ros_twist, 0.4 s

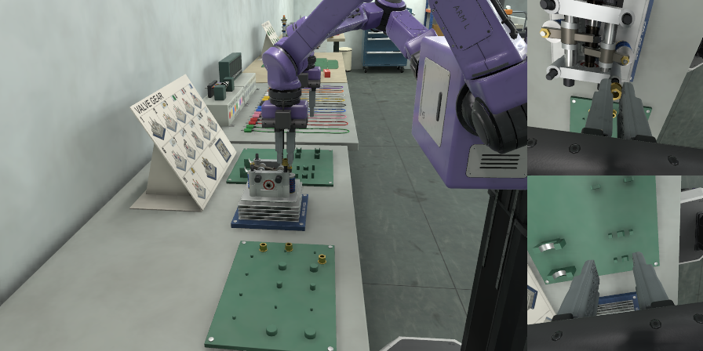R 407 -277 174, 0 -1 -100, -100 4 0, 40. L 438 28 152, 0 0 -100, -100 5 0, 12. Base. Camera 379 941 496, 11 -91 -39, -99 -11 -3

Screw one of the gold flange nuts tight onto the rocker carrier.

right_twist: {linear: {x: 0.000, y: 0.000, z: 0.000}, angular: {x: 0.00, y: 0.00, z: 0.00}}
right_gripper: {position: 0.040}
left_twist: {linear: {x: 0.000, y: 0.002, z: -0.025}, angular: {x: 0.00, y: 0.00, z: 0.00}}
left_gripper: {position: 0.007}
cmd_vel: {linear: {x: 0.000, y: 0.000}, angular: {z: 0.000}}
